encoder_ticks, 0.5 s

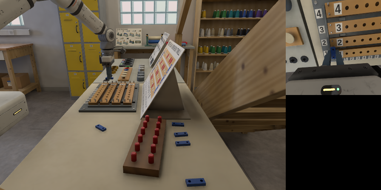R joints -56 51 75 0 53 57, 428 544 65, 0 1 -100, -2 -100 -1, 15. Torso joints 536. Camera 636 -512 348, -2 94 -35, 100 2 -1
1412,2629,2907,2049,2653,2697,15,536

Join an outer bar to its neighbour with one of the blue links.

1413,2635,2908,2049,2645,2696,0,536
